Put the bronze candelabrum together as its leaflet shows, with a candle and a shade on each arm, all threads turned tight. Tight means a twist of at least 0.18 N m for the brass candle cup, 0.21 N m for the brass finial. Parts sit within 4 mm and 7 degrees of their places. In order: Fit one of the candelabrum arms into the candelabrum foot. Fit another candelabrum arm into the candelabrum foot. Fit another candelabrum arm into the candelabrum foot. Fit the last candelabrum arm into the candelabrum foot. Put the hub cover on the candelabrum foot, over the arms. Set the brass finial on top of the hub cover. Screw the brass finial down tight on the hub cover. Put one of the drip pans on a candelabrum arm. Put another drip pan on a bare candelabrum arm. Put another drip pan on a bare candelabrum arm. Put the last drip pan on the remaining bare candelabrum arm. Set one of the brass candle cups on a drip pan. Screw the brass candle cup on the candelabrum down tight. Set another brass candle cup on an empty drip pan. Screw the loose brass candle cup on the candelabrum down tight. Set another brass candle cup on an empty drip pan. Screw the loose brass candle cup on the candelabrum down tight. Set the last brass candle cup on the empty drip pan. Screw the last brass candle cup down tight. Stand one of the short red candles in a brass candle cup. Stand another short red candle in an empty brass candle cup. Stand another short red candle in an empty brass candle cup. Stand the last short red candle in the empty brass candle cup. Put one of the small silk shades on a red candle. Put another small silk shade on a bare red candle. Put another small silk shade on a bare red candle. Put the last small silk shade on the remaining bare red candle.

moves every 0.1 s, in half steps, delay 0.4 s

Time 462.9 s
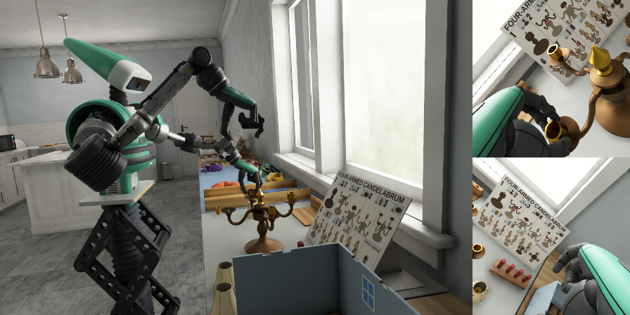C509 R503520449500600500598500522040t515509617i515585618m506543574r490540566l478539559e424524407 L509587557500600500402500518026t526473623i524430626m504435625r491460558l478460553e439541635

L503500501500484500500t497500500i500501500r500500502l500500502
L502498499500466500500r500500502
L500498500501446502500t499500500r500500502l500500502
L499498498500434500500
L502500499502430499500t499498500i500502500m500502500l501501502e530520447
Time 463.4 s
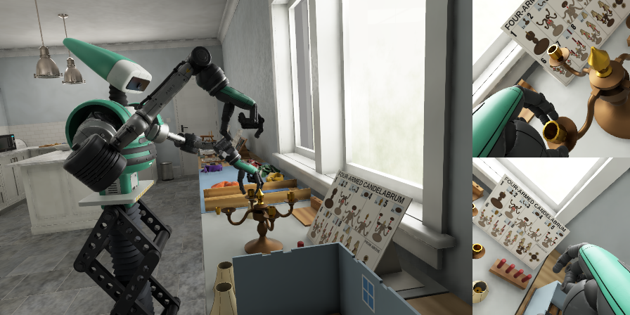C509 R503520449500600500598500522040t515509617i515585618m506543574r490540566l478539559e424524407 L509587556500600500401500513037t516479625i524427625m506427625r490460564l478460556e440541634

L502500499502426499500t499492500i500508500m500507500
L500498500503424501500t500488500i500512500m500511500
L497500499501440502500t500498500i500501500m500501500
L500500500500466500500t501489497i499504498m500503498r500500498l500500499
L500500500500486500500t503478492i498510496m499509495r500500497l500500497
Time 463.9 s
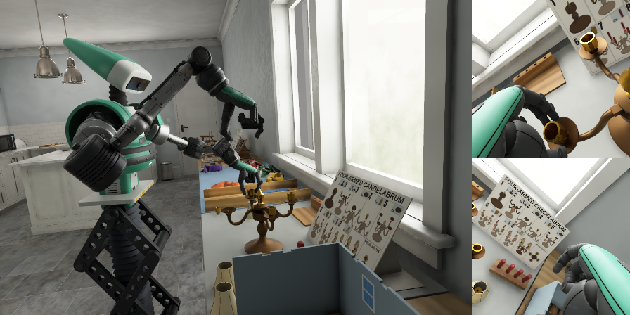C509 R503520449500600500598500522040t515509617i515585618m506543574r490540566l478539559e424524407 L509587556500600500409500458031t515476624i524430626m506430625r490460566l479461559e446547622

Lt504471488i498515495m499514494
Lt504473489r500500497l501499497
L499498503502504499500t504473489i498516495m500514495r500500497
L499498503500530500500r500500497l501499498
L499498503500564500500r500500497l500500498e482476560
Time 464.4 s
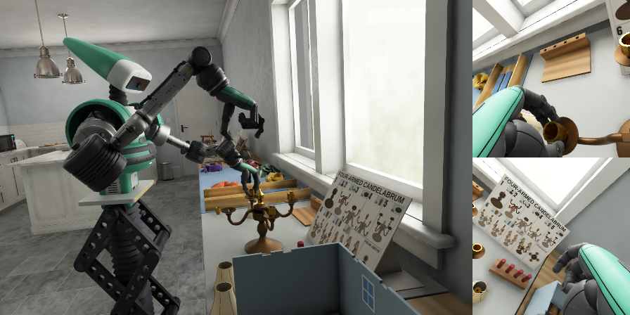C509 R503520449500600500598500522040t515509617i515585618m506543574r490540566l478539559e424524407 L509587556500600500425500433020t514469624i524434625m506434624r490460563l479461557e449550614

L498500501500584500500
L499500498500588500500t499472489m500512495r500499497l500500498
L499498496498588501500
L499498496498586501500t494473489i497517494m500510496l500499498
L498498494497560499500t491474489i497518494r499499499
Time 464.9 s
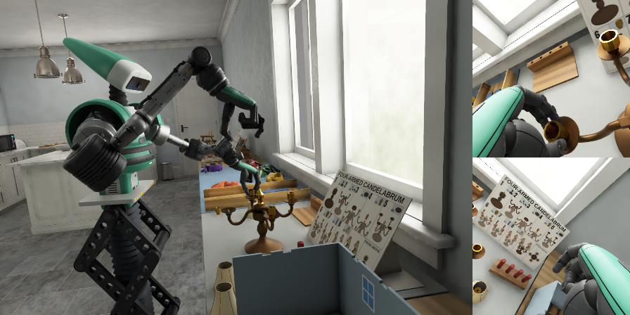C509 R503520449500600500598500522040t515509617i515585618m506543574r490540566l478539559e424524407 L509587557500600501406500465020t520470624i524433625m506437624r491460559l479460553e445546624

Lt494479492i498515495m501506497
L496498491497504499500t495492498i500506499m501501499r500499500l500500501
L496498491498496501500t498501500i501500500m500498500r501501501l500501501e505496497
Lt498502500i501499500m500497500
L499498491500498500500t498502500m500497500
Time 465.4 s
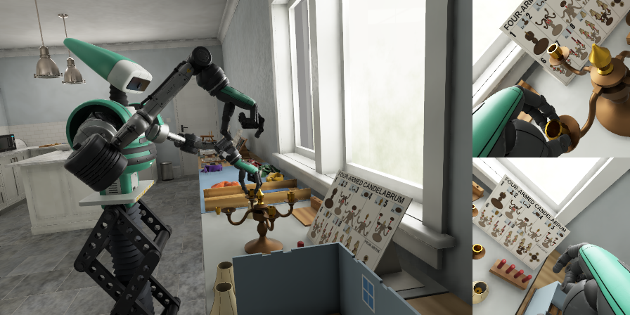C509 R503520450500600500598500522040t515509617i515585618m506543574r490540566l478539559e424524407 L509587558500600501402500520017t527468623i523432625m504440623r490459557l478459551e439541635

L498500494t499502500i500498500m501498500
Lt498506500i500495500m501496500l501500501
Lt494507501i500496500m501494501r499501502l500500503
Lt492506501i500499500m502493501r499499505l500501503
Lt493504501i500499500m501494501r499499505
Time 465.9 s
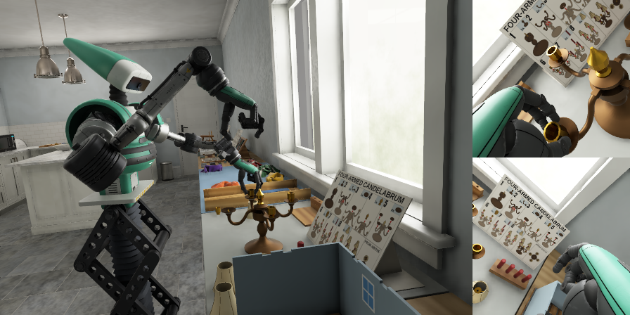C509 R503520449500600500598500522040t515509617i515585618m506543574r490540566l478539559e424524407 L509587556501600500402500518023t526471623i524431626m504434624r491460558l478460552e439541634

L501500502t496505500i500498500m501496500r500501503l500500502
L502498503t498504500m500498500r500501503
L501484504t498502500r500500502l501500502
L499466503r500500502
L499456503t499500500r500500502l500500502
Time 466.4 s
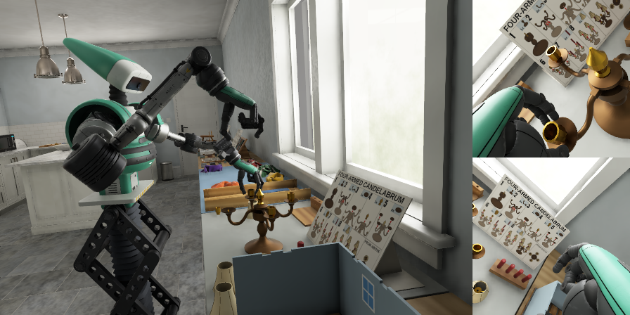C509 R503520449500600500598500522040t515509617i515585618m506543574r490540566l478539559e424524407 L509587556500600500402500518038t517479624i524426626m506426625r490460563l478461556e439541634

L497454507l500500502
L489466519
L481480534
L470496556
L458508575498502501500
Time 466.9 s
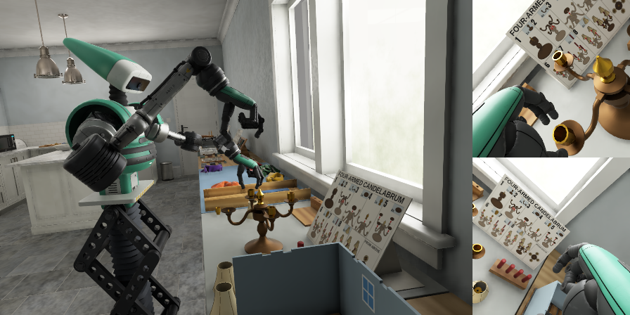C509 R503520449500600500598500522040t515509617i515585618m506543574r490540566l478539559e424524407 L508579557500600500402500518041t515481624i524425626m506425625r490460566l478461559e440538635

L451514590
L447516597500502500500
L443516599
L443516599501502502500
L443520599
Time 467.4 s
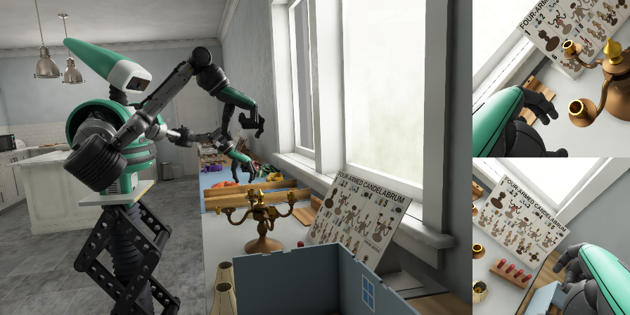C509 R503520449500600500598500522040t515509617i515585618m506543574r490540566l478539559e424524407 L500578573500600500402500519041t515481624i524425626m506425625r490460566l479461559e425532648

L446524600
L447534597500502500500
L449544593
L453558588e447456496
L457568581
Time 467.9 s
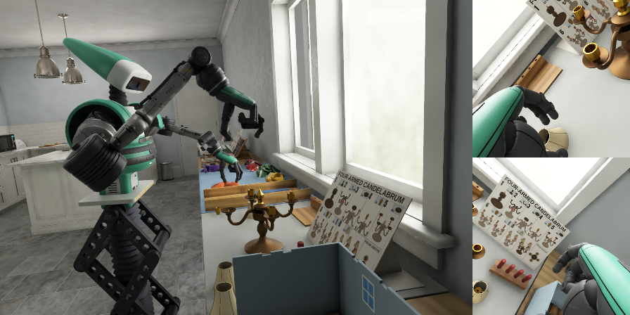C509 R503520449500600500598500522040t515509617i515585618m506543574r490540566l478539559e424524407 L485583598500600500402500520041t515481624i524425626m506425625r490460566l479461559e399513658

L462578573498502501500
L463584567
L466576558
L471564548
L481552534
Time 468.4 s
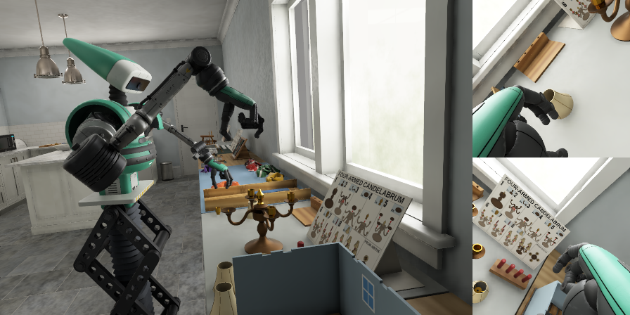C509 R503520449500600500598500522040t515509617i515585618m506543574r490540566l478539559e424524407 L473599620500600500402500522041t515481624i524425626m506425625r490460566l479461559e387502657

L488546522502502499500
L495538511
L498530504
L500516500
hold
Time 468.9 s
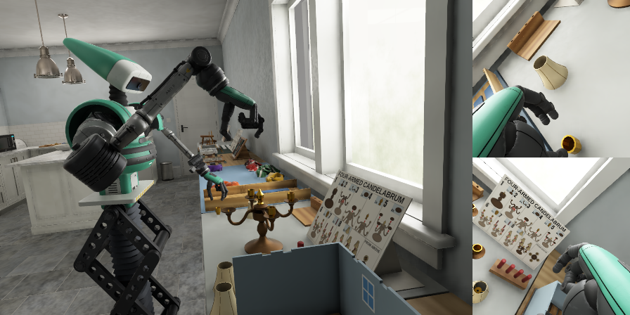C509 R503520449500600500598500522040t515509617i515585618m506543574r490540566l478539559e424524407 L467615632500600500403500523041t515481624i524425626m506425625r490460566l479461559e388506658

hold
hold
L503514501
L504530502
L504534502499500503500
L501528502
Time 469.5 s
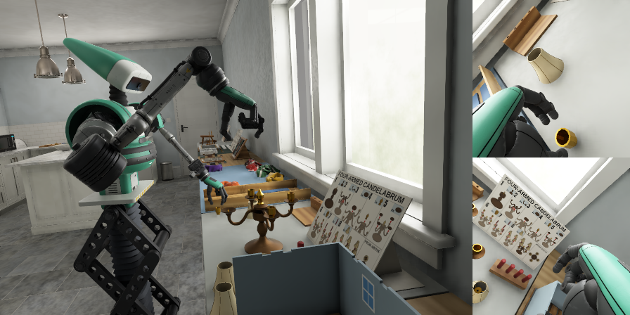C509 R503520449500600500598500522040t515509617i515585618m506543574r490540566l478539559e424524407 L466620632500600500403500523041t515481624i524425626m506425625r490460566l479461559e389509658

L500522500500500500500
L500518500
L500510500
hold
hold
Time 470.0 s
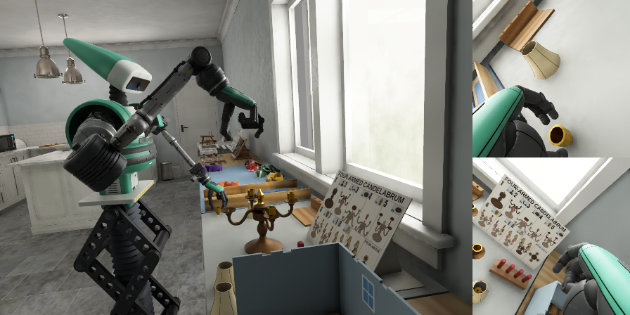C509 R503520449500600500598500522040t515509617i515585618m506543574r490540566l478539559e424524407 L467626632499600500403499523041t515481624i524425626m506425625r490460566l479461559e393514658

Lt500497500i500503500m500502500
Lt500491500i500509500m500508500
Lt500498500i500503500m500502500
Lt500494499i499503499m500503499r500500499
Lt500499500i500503500m500502500
Lt500496500i500505500m500504500
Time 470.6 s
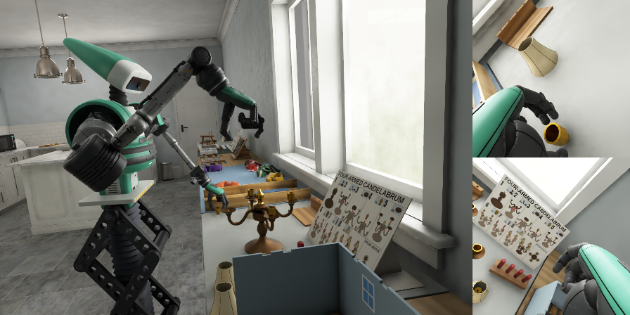C509 R503520449500600500598500522040t515509617i515585618m506543574r490540566l478539559e424524407 L467628632500600500403500523038t515480624i524427626m506426625r490460566l479461559e394515658

Lt500497500i500504500m500504501
Lt500496500m500504500r500500501
Lt500496499i500503499m500501499r500499500
Lt501491498i499505499m500502499r500500497l500500498
Lt501489497i499506498m500503498l501500497
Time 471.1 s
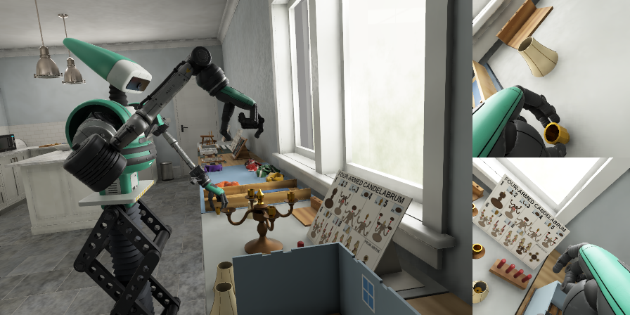C509 R503520449500600500598500522040t515509617i515585618m506543574r490540566l478539559e424524407 L467628633500600500403500523026t515474624i524434625m506433625r490460566l479461559e394515658

Lr500500497
Lt501489497i499508498m500505498r500500497l501499498
Lm500505499r500500497l501500498
Lr500500497l500500498
L500496500t501489497r500500497l500500498
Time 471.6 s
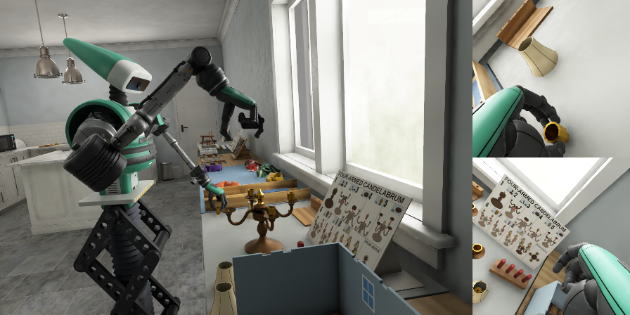C509 R503520449500600500598500522040t515509617i515585618m506543574r490540566l478539559e424524407 L467628633500600500403500523022t515471624i524435625m506434624r490460563l479461557e394515658

L500482500
L499466498m500504499r500499498l500499498
L500458493
L502458484
L504466473500506500500r499499499l500499499
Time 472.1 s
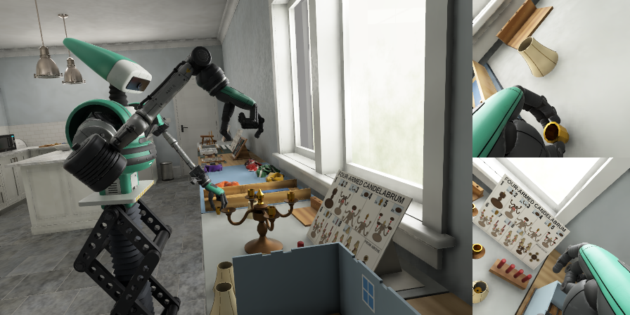C509 R503520449500600500598500522040t515509617i515585618m506543574r490540566l478539559e424524407 L467628633500600500403500523021t515472624i524435625m506435625r490460559l479460554e393514658

L506472465500512500500t501488497i499508498
L510472446498516501500t502487497i499509498m499505498r500499499l500499499
L513466425498520501500r500499499
L515460406498524501500i498508498m500505498r500498499
L517456398497528499500t501489497m500504499
